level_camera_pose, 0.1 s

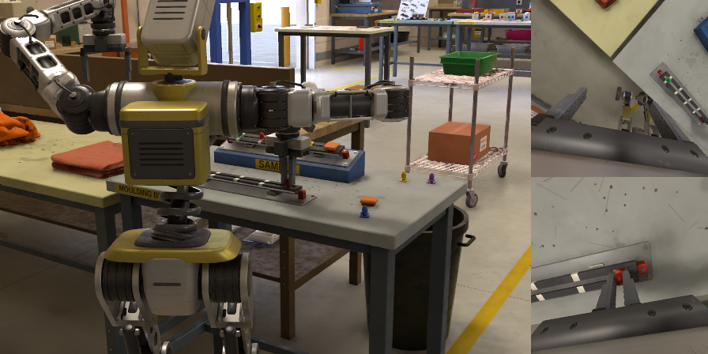R 51 517 1782, 0 100 0, 83 0 -55, 13. L -456 256 1969, 0 100 0, 100 0 -7, 110. Base. Camera 569, -1 27 96, 100 2 0
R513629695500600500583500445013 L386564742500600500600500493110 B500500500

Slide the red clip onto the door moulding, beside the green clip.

R510629697500600500583500445000
